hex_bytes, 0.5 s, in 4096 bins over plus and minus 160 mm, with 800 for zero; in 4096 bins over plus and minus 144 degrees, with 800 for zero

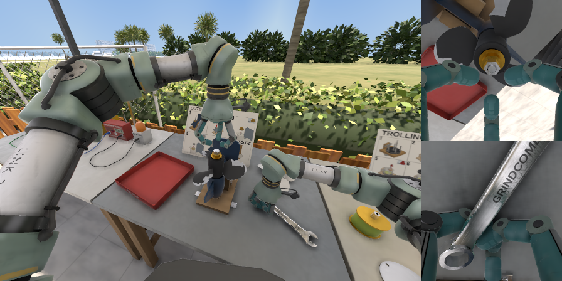R 208 532 345, 0 100 0, -74 0 -68, 0, tips 0 -8 129, -7 -4 117, -6 5 129. L 19 247 387, 0 100 0, 72 0 -70, 31, tips 0 24 133, 20 -11 133, -20 -12 133. Base. Camera 535, 0 52 85, 100 0 0

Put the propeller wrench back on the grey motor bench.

7FE80480D800800800B5A8006C97FB91E8AC7FF71488E7F8800800800800800800C8B800800800800800800800800800800800800
